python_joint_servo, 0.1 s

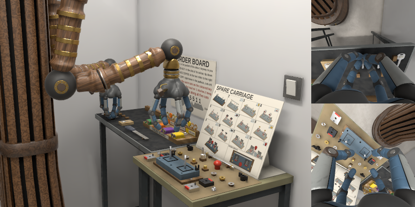R joints 13 -18 -1 130 0 -111 -97, 374 -303 184, 0 0 -100, 10 100 0, 78, tips 0 -49 179, 49 0 179, 0 48 179, -48 0 179. L joints 8 -3 24 94 1 -91 -81, 438 481 29, 0 0 -100, -66 75 0, 11, tips 0 13 179, 16 0 180, 0 -18 179, -17 0 179. Torso joints 679. Base. Camera -354 -1538 598, 46 86 -23, 88 -47 0
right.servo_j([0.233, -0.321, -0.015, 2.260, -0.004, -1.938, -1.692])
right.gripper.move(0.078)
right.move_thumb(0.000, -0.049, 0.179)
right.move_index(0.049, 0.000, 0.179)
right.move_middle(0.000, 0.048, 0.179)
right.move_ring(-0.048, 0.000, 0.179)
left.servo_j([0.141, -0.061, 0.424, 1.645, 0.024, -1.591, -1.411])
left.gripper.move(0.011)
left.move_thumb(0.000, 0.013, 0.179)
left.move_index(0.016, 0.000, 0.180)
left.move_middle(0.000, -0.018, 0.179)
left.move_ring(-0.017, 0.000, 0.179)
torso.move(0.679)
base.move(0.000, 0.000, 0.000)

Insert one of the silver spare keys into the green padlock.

right.move_middle(0.000, 0.049, 0.179)
left.servo_j([0.140, -0.061, 0.423, 1.646, 0.024, -1.592, -1.410])
left.gripper.move(0.000)
left.move_thumb(0.000, 0.009, 0.177)
left.move_index(0.007, 0.000, 0.175)
left.move_middle(0.000, -0.012, 0.176)
left.move_ring(-0.010, 0.000, 0.176)
